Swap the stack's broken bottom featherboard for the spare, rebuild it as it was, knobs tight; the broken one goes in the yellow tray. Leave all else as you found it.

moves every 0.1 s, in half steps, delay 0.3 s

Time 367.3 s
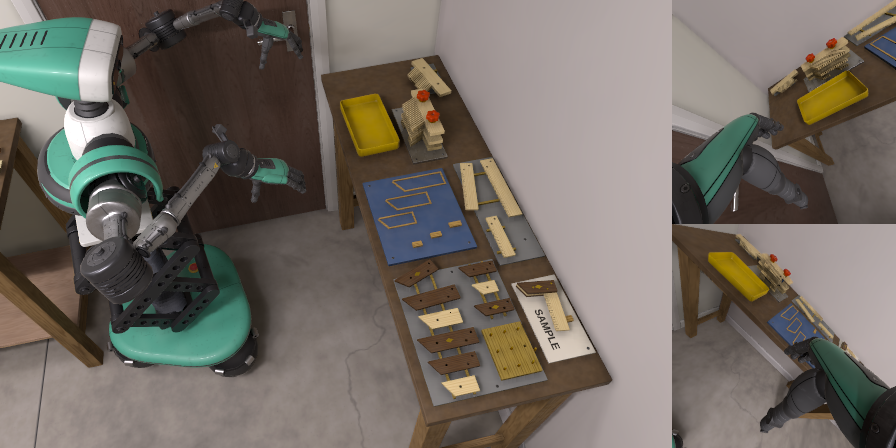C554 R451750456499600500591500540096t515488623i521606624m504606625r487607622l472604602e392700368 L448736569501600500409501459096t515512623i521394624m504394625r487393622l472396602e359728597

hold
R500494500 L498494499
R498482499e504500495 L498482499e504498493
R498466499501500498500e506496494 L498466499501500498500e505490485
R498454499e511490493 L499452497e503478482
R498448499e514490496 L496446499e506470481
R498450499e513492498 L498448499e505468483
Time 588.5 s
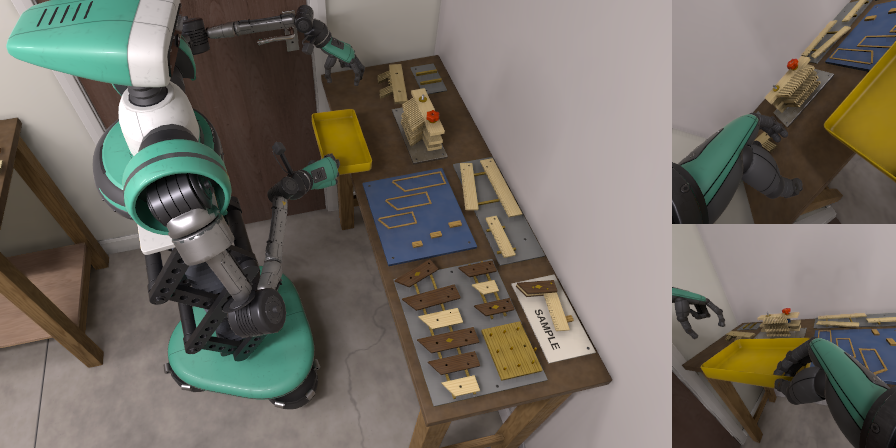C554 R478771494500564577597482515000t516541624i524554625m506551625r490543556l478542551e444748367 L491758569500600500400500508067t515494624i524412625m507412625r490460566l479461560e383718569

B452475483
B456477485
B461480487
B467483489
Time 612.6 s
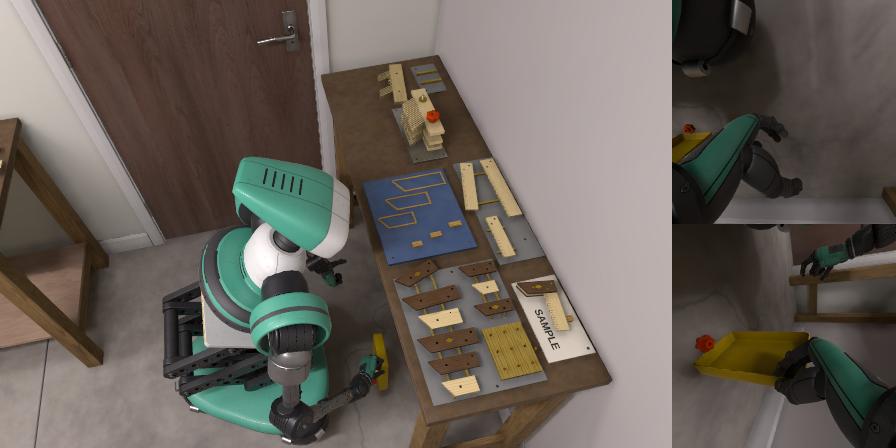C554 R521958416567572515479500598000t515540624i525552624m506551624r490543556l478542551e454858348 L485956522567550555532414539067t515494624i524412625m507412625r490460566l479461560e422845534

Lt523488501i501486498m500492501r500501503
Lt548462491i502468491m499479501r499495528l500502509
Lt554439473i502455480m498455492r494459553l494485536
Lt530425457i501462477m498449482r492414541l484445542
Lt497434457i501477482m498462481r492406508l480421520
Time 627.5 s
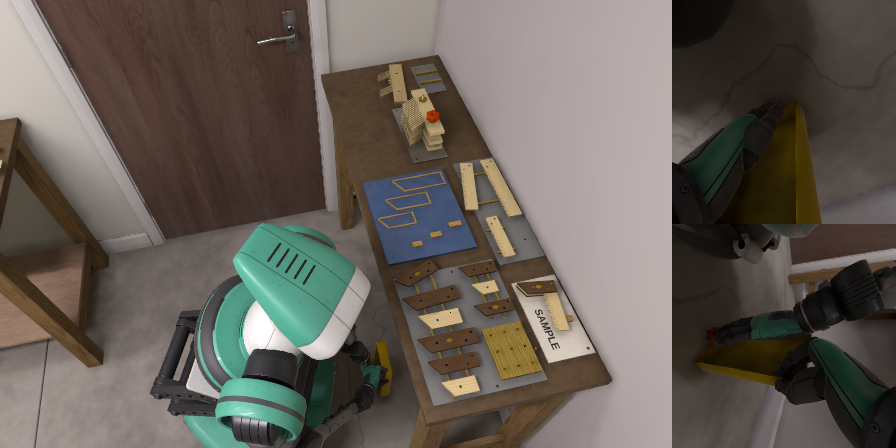C554 R524959409567572517478498597000t514540624i523552624m506551624r490543556l478542551e460863333 L526979431588546508544412518030t555396574i526356597m505346602r482355598l460377585e471861458

L473500500499500504500
L483500501
hold
L498500499
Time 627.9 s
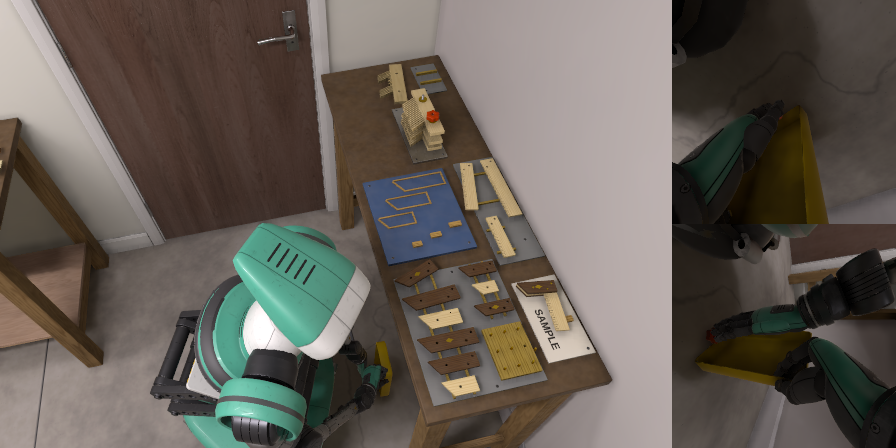C554 R524959409567572517478498597000t514540624i523552624m506551624r490543556l478542551e460863333 L522979431587548508546413518030t555396574i526356597m505346602r482355598l460377585e469860460

hold
Lr501506506l502503504
Lr503509509l503502503
Lr503509509l505502503
Lr502510508l501503503
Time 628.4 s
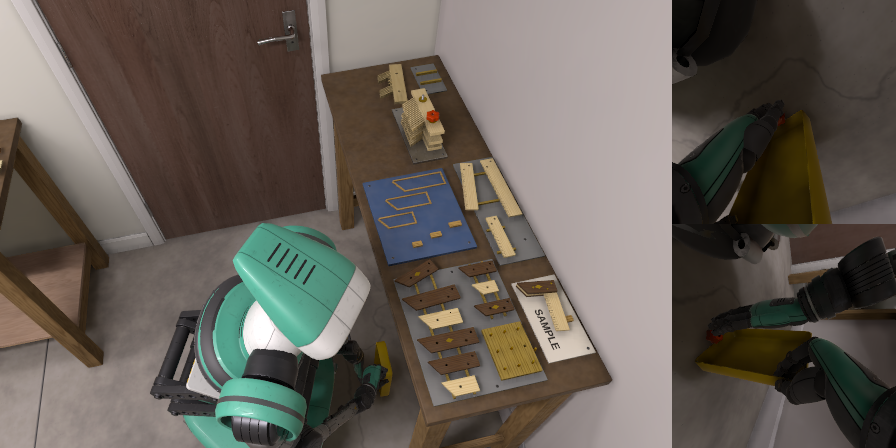C554 R524959409567572517478498597000t514540624i523552624m506551624r490543556l478542551e460863333 L520979431587549508547413518030t555396574i526356597m505346602r482355598l460377585e468860461

Lr499510508l496509507
Lr495511507l495509507
Lr494512507l495509507
Lr496512506l495510506
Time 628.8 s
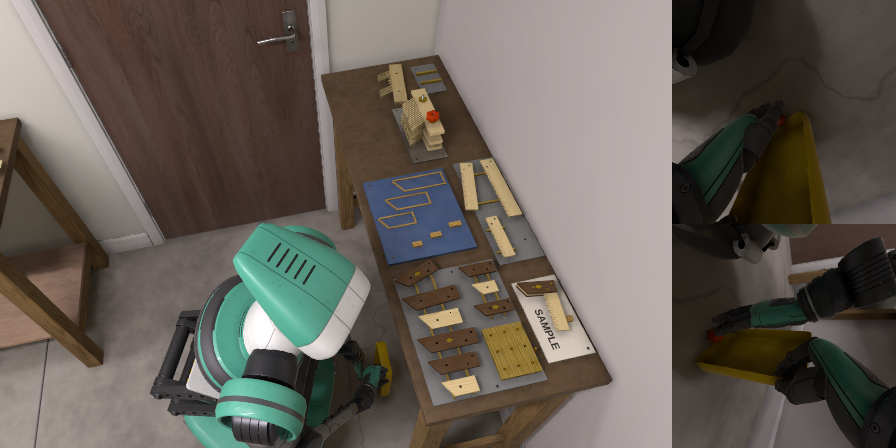C554 R524959409567572517478498597000t514540624i523552624m506551624r490543556l478542551e460863333 L520979431587549508547413518030t555396574i526356597m505346602r485365608l464380589e468860461

Lr499512506l496510506
Lr501512505l496511505
Lr501512504l497511504
Lr501512504l499510504
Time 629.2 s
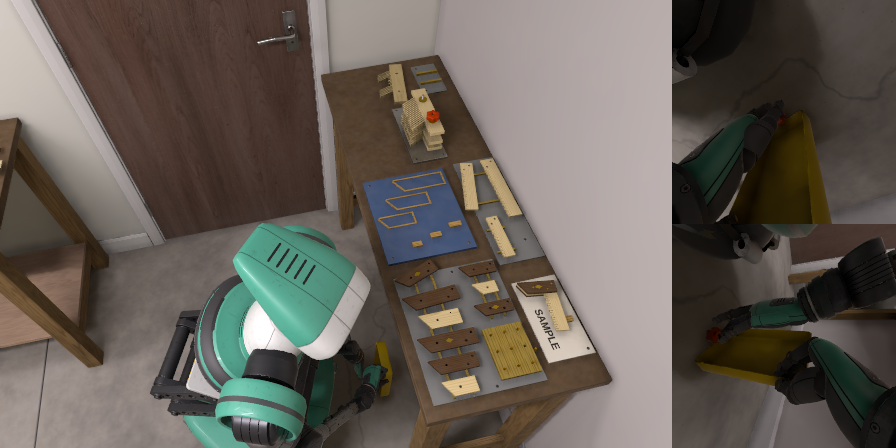C554 R524959409567572517478498597000t514540624i523552624m506551624r490543556l478542551e460863333 L520979431587549508547413518030t555396574i526356597m505346602r479380617l457392598e468860461

Lr502512503l501510503
Lr502512502l503510503
Rt507537480 L502508501r502512502l503510503
L504516501r502512501l503509502
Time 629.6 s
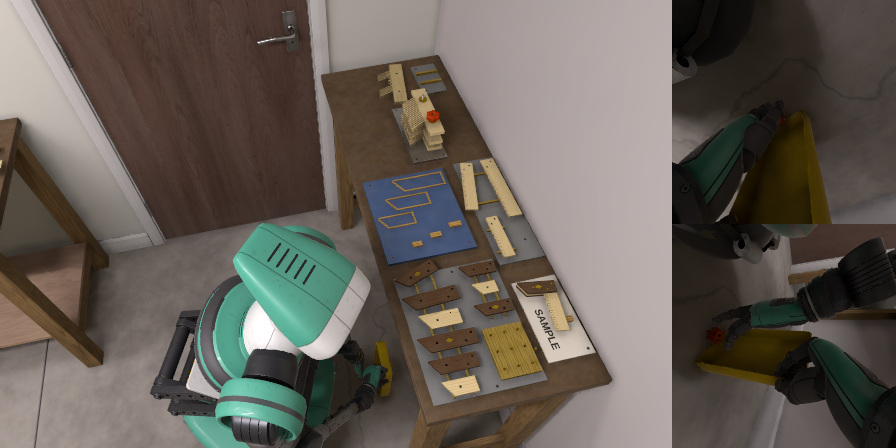C554 R524959409567572517478498597000t514540624i523552624m506551624r490543556l478542551e460863333 L520979431587549508547413518030t555396574i526356597m505346602r480395623l453406604e468860461

L506518502r502512500l503510501
L506518502r501512500l504510501
L506518502r501512499l504509500
L504518501r501512499l504509500
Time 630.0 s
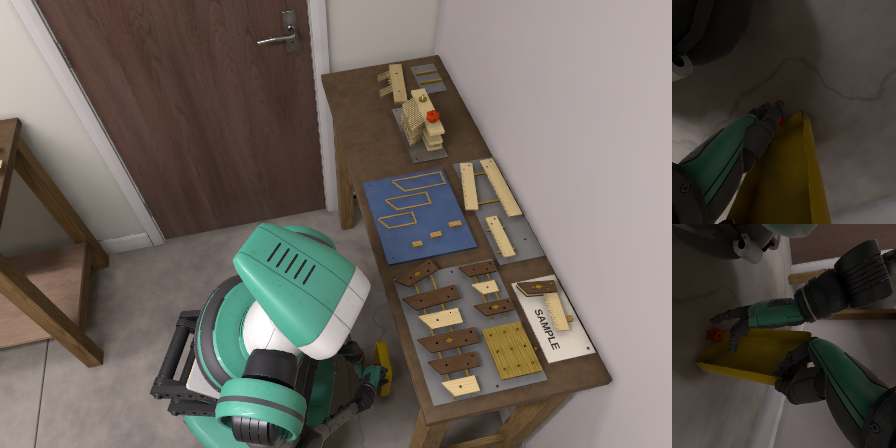C554 R524959409567572517478498597000t515540624i523552624m506551624r490543556l478542551e460863333 L520980431587549508547413518030t555396574i526356597m505346602r483410625l457418608e468861459

L503516503502500501500r502512498l503509499
L503514499r502512497l503509499
L501510498r502511497l503509498
L500508500r502511496l503509498
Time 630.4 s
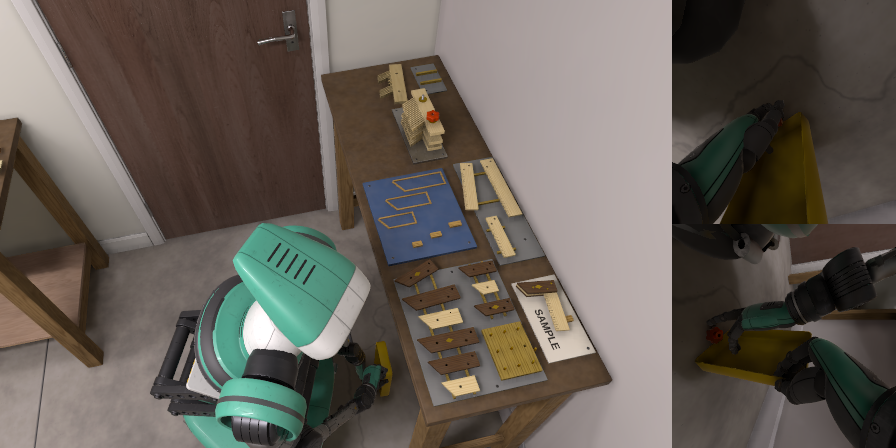C554 R524959409567572517478498597000t515540624i523552624m506551624r490543556l478542551e460863333 L521984431587549508547413518030t555396574i526356597m505346602r485425625l462429608e470862454

Lr501511496l503509497
Lr501511495l503509497
Lr501510495l503508497
Lr502510494l504508496
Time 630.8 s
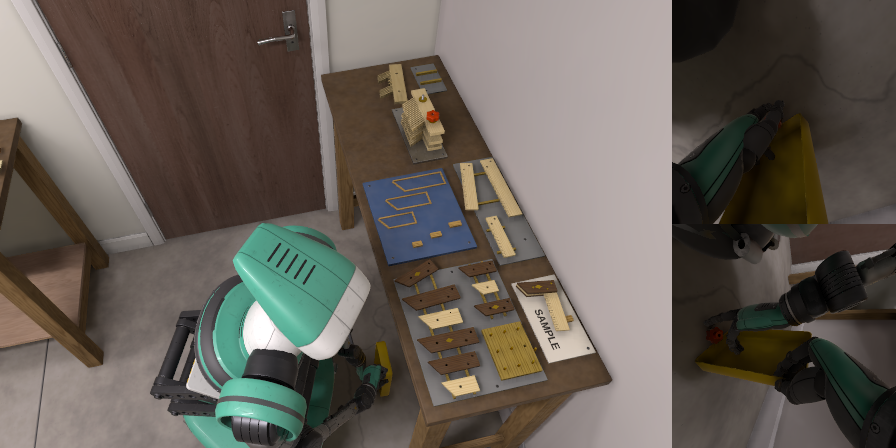C554 R524959409567572517478498597000t515540624i523552624m506551624r490543556l478542551e460863333 L521986431587549509547413517030t555396574i526356597m505346602r487440621l466441606e471863449

Lr502509494l503507496
L500502500r501509493l502507496
L500504500r501509493l501507495
Lr500508493l500507495
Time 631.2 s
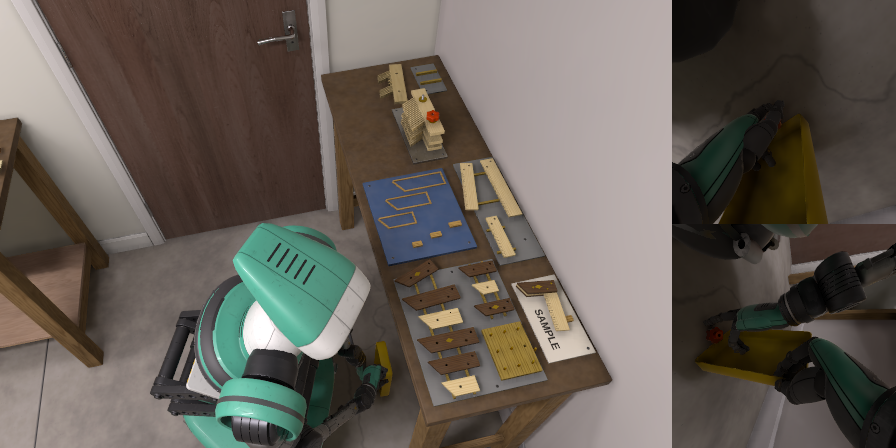C554 R524959409567572517478498597000t515540624i523552624m506551624r490543556l478542551e460863333 L521987431587549509547413517030t555396574i526356597m505347602r489453615l469452602e471863449

Lr501508492l500507495
Lr501507492l500506495
Lr501507492l500506495
Lr501506492l500506494
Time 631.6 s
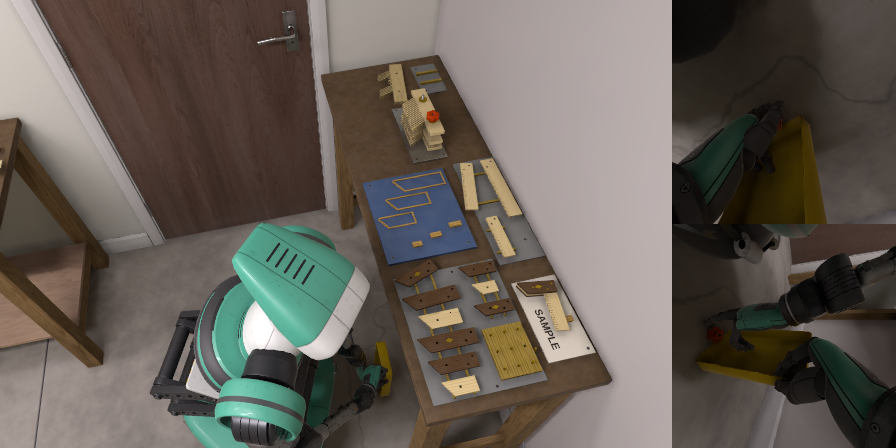C554 R524959409567572517478498597000t515540624i523552624m506551624r490543556l478542551e460863333 L521987431586551508549415518029t555396574i526356597m505349604r490464606l474455598e472863448

L501494503r501506491l500506494
L501492504t501500500m500498498r501505492l499506494
L502490501r501503494l501505494
L508490494r500501495l502505493
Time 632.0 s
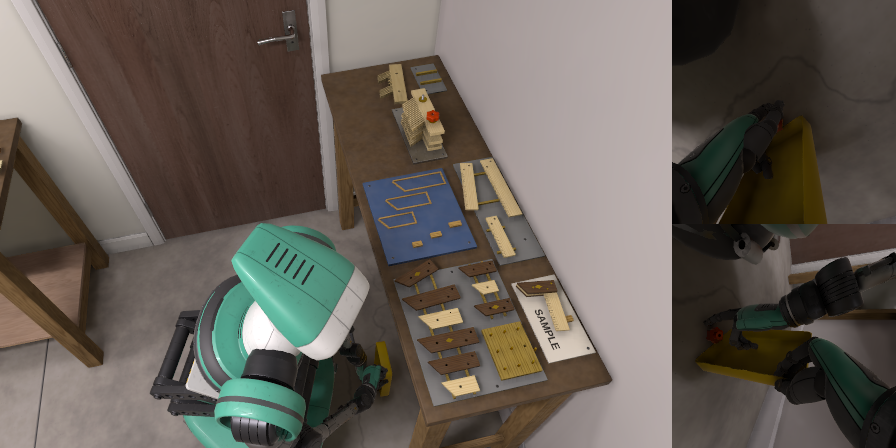C554 R524959409567572517478498597000t515540624i523552624m506551624r490543556l478542551e460863333 L521988431585552505551416516028t555396574i526356597m505350605r491473596l477461593e472863449

L510494495500500492500l501505493
L509496499500500494500r500500497l501504493
L508498502r500499497l501504493
L506498502r500499497l501503493
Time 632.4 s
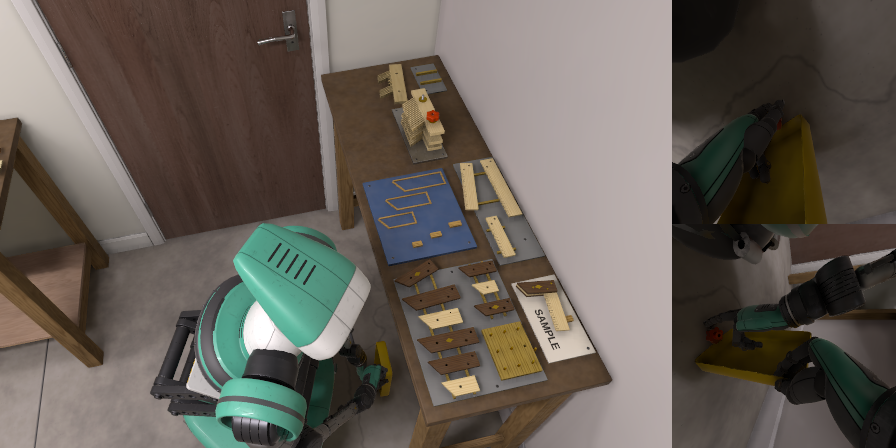C554 R524959409567572517478498597000t515540624i523552624m506551624r490543556l478542551e460863333 L522987431586550508549414517029t556396574i526356597m505348603r492478587l477467585e472863449

L506498500r500499497l501502494
Lr500499496l500501495
Ll500500496
Lr500499496l500500497
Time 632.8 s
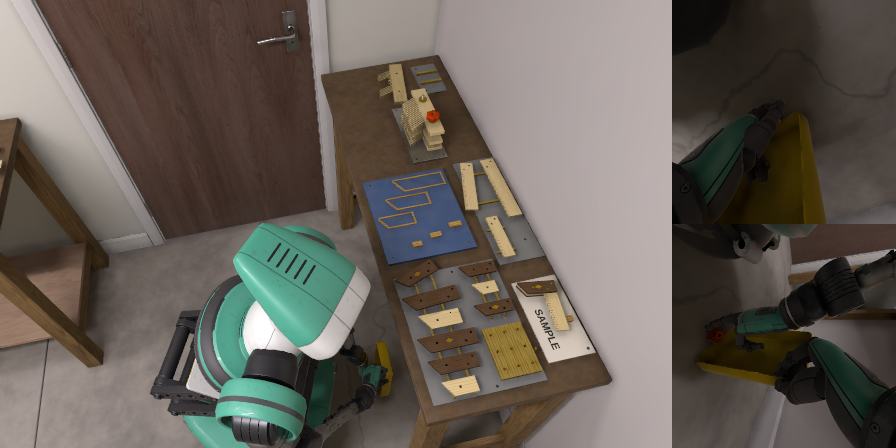C554 R524959409567572517478498597000t515540624i523552624m506551624r490543556l478542551e460863333 L524986431587548508546413518029t556396574i526356597m505348603r492477583l479472576e472863448

Lr500499496l500499497
Ll500499497
Lr500499497l500499497
Rt506537479i497487494 L502498501r500499497l500499497
L502496501501500498500r500499497
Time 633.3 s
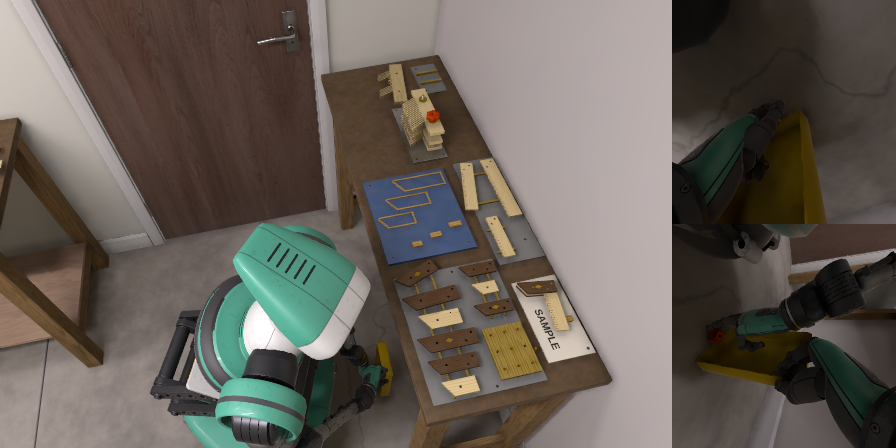C554 R524959409567572517478498597000t515540624i524553625m506551624r490543556l478542551e460863333 L524986431587548508546413518030t556396574i526356597m505347603r492475576l479472568e472863448

L502494501r500499497l499499498
L502492501r500499497l499499498
L502490501r500498497l499499498
L502488501r499498497l500499498
L504488501r499498497l500498498
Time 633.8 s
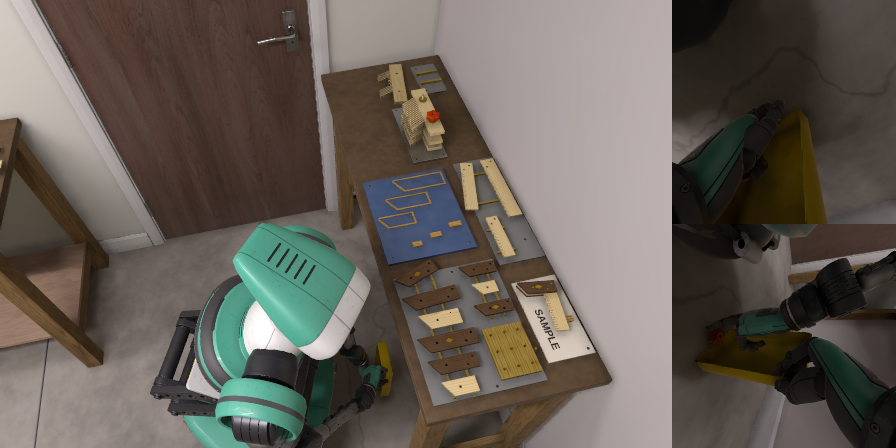C554 R524959409567572517478498597000t515540624i524553625m506551624r490543556l478542551e460863333 L524985431588547508546413517030t556396574i526356597m505347602r492474572l479471565e472863449

L504490501r499498497l500498498
L502494501r500498497l500498498
Lr500498497l499499497
Lr500498497l499499497
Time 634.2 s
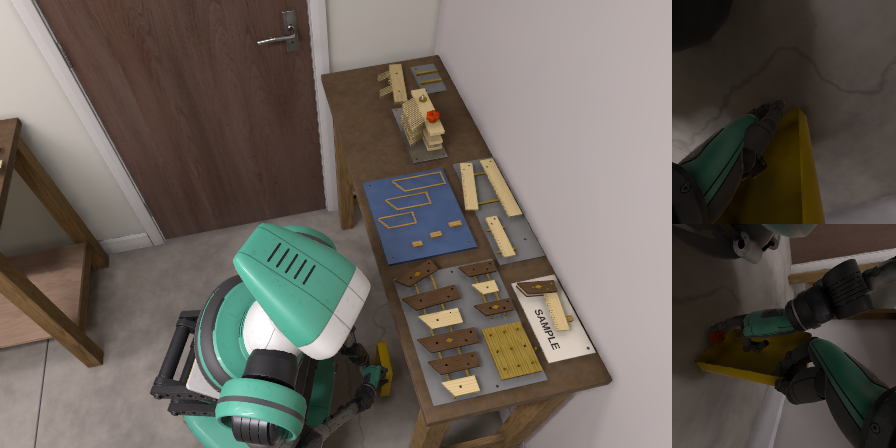C554 R524959409567572517478498597000t515540624i524553625m506551624r490543556l478542551e460863333 L525983431588547508546413517030t556396574i526356597m505347602r491472568l478470562e471862453

Lr500498498l499499498
Lr500498498l500498498
L502498501501500498500r500498498l500498498
L504494499r500498498
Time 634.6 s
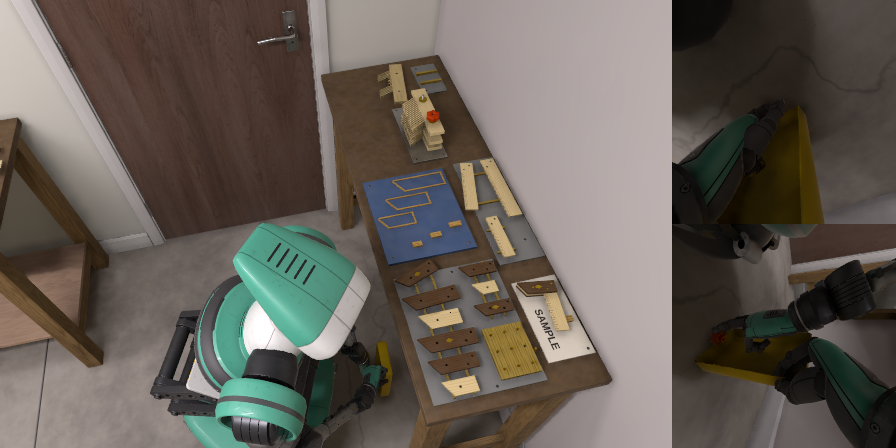C554 R524959409567572517478498597000t515540624i524553625m506551624r490543556l478542551e460863333 L525982431588547508545413517030t556396574i526356597m505347603r491469564l477467558e471862454

L506490500r500498498l499498498
L508490502r499498498
L508490502501500498500r499498498l499498498
L508490500r499498498
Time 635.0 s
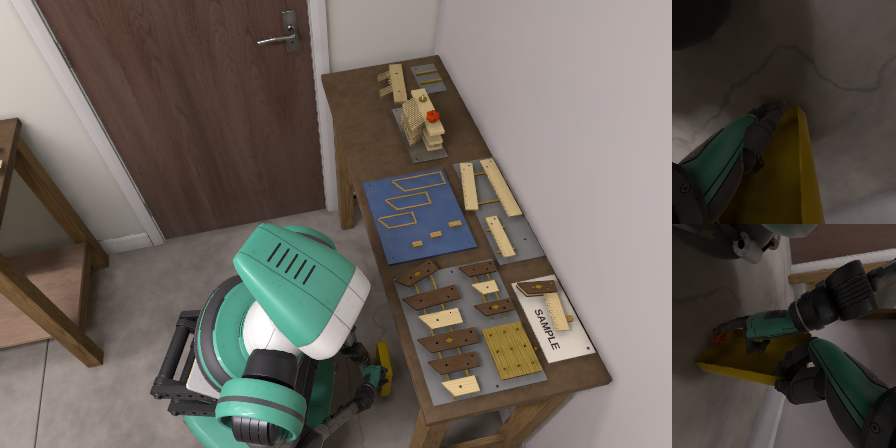C554 R524959409567572517478498597000t515540624i524553625m506551624r490543556l478542551e460863333 L526982431588547508545412517030t556396574i526356597m505347602r491466562l477465556e471862455

L510492501499500497500r500498499
L510494501
L508496502501500498500
L504498501
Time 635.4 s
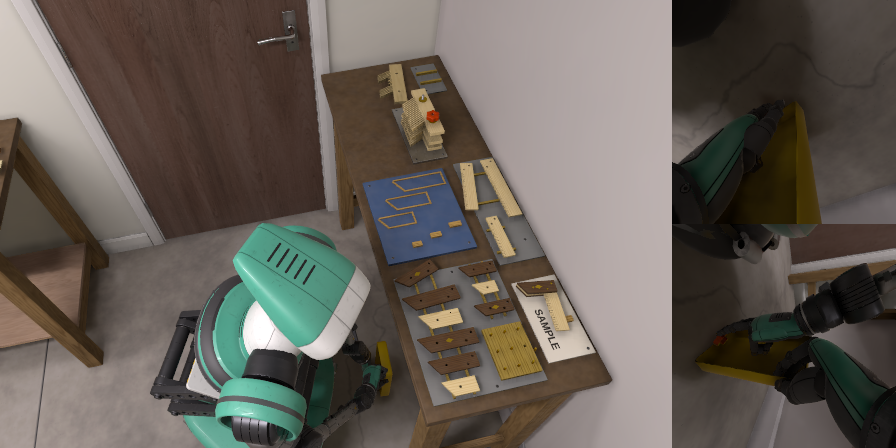C554 R524959409567572517478498597000t515540624i524553625m506551624r490543556l478542551e460863333 L527979431588546509544412517030t556396574i526356597m505347602r490463559l476463554e471861457

hold
hold
L504498501501500496500
L504496501500500494500
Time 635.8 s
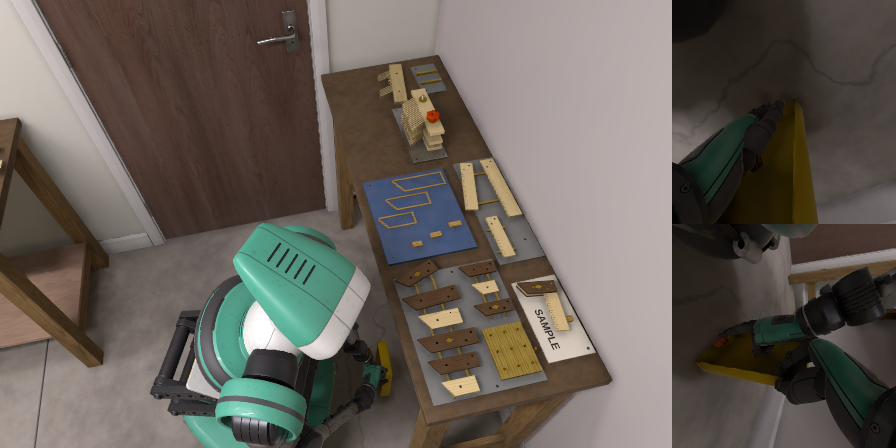C554 R524959409567572517478498597000t515540624i524553625m506551624r490543556l478542551e460863333 L528979432589546508544412517030t556396574i526356597m505347602r490462559l476463554e472861458

L504496501500498494500
L504496499500498492500
L506496500502500492500
L504498501502500492500
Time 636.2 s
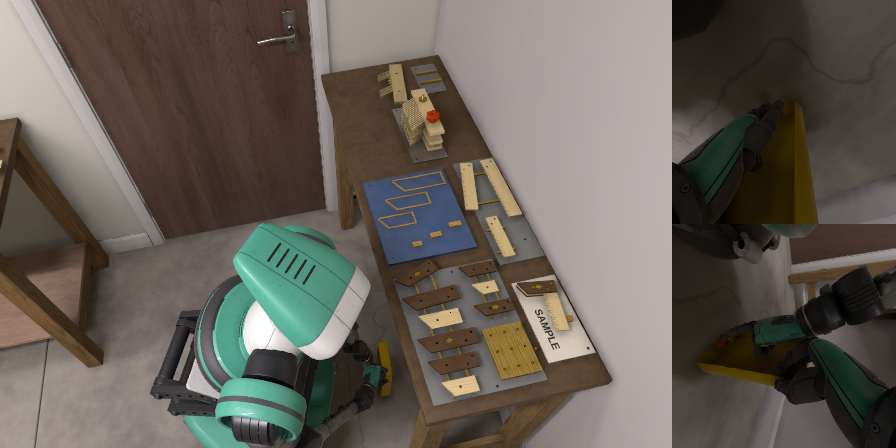C554 R524959409567572517478498597000t515541624i525553625m506551624r490543556l478542551e460863333 L529978432590544508542411517030t556396574i526356597m505347602r490462559l476463554e471861458

L504500499
L503504499500500494500
Rt506536480i495485493
hold
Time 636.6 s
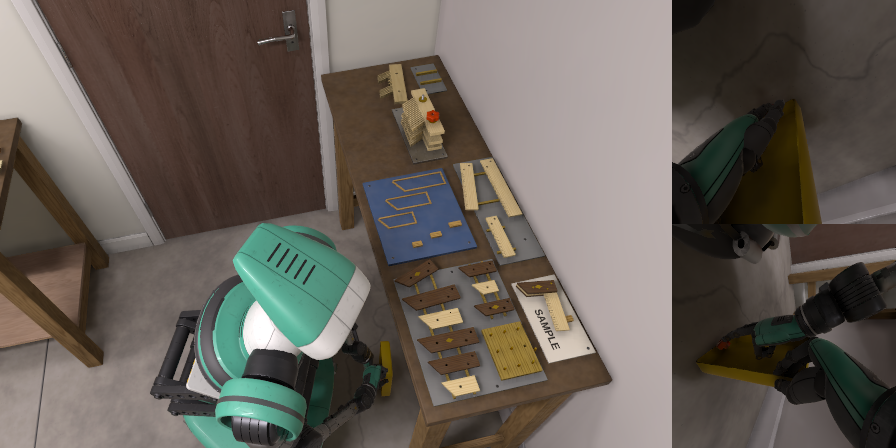C554 R524959409567572517478498598000t516541624i525554625m506551624r490543556l478542551e460863333 L530977432591539509538409516030t556396574i526356597m505347602r490462559l476463554e470861457

Ri496483492
Rt506535480i498482491
hold
Ri496484493
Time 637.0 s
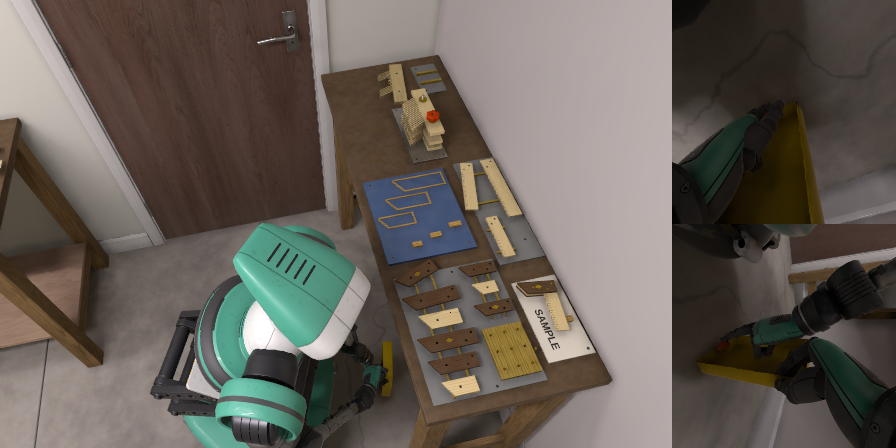C554 R524959409567572517478498598000t516541624i521554625m506551624r490543556l478542551e460863333 L530978432592538509536408517030t556396574i526356597m505347601r490462559l476463554e470862456

hold
L503498499
L503496499501500496500
L503494499
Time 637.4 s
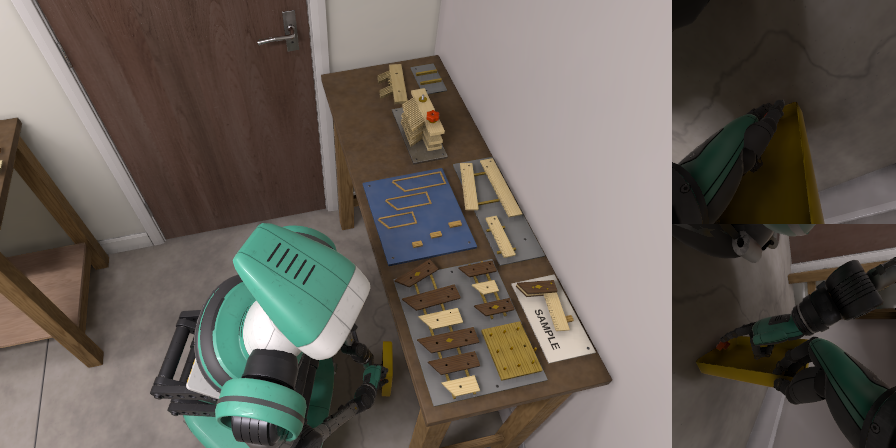C554 R524959409567572517478498598000t517541624i526554625m506551624r490543556l478542551e460863333 L530978432592538509536408516030t556396574i526356597m505347602r490462559l476463554e470862456

L503494499502500494500
L504494499500500494500
L506494500500500494500
L508494502502498492500
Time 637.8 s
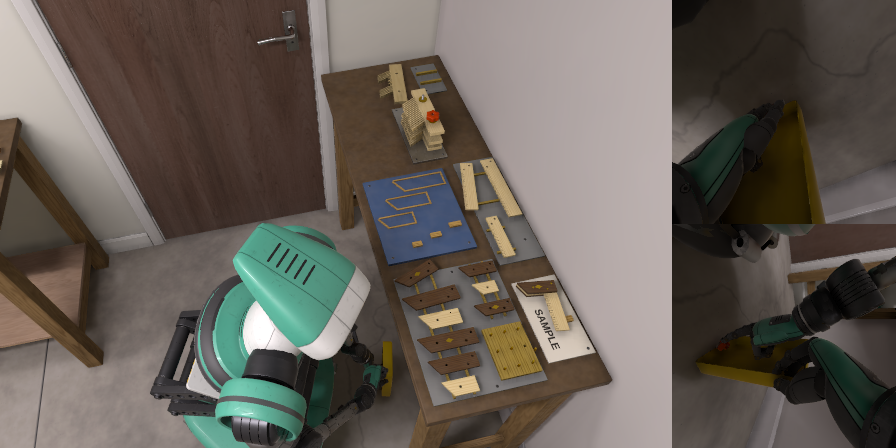C554 R524959409567572517478497598000t517541624i527554625m506551624r490543556l478542551e460863333 L530977432593537509535408516030t556396574i526356597m505347602r490462559l476463554e470862456

L506496500502498492500
L504498499
hold
hold
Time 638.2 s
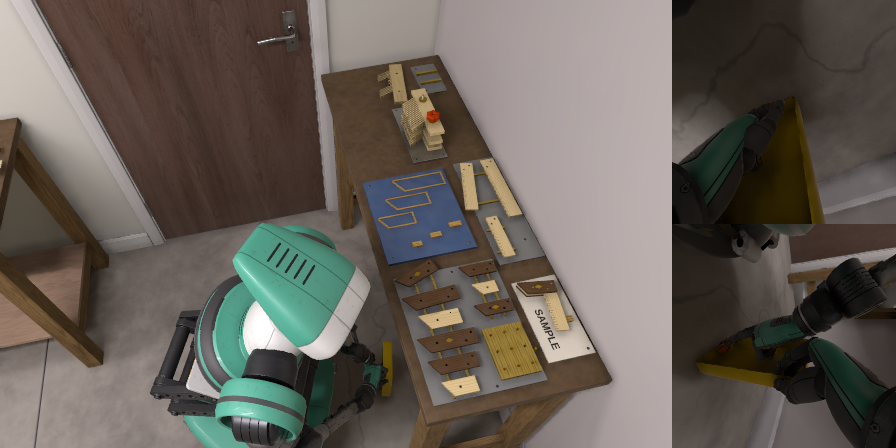C554 R524959409567572517478497598000t517541624i527554625m506551624r490543556l478542551e460863333 L531976432594533510531406516029t556396574i526356597m505348603r490462559l476463554e469862456

Rt503535480i493484492
hold
L503498499501500496500
L506496500500500494500
